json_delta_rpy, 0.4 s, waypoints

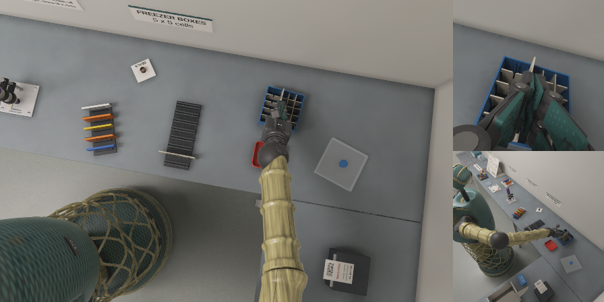R 930 -4 893, 60 50 -63, 65 -76 0, 1. Camera 625 -121 1907, 8 10 -99, 82 -57 1

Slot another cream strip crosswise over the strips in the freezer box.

{"arm": {"position": {"x": 0.6, "y": -1.0, "z": -24.5}, "rotation": {"roll": 0.1, "pitch": -0.1, "yaw": 0.1}, "grip": 0.00}}
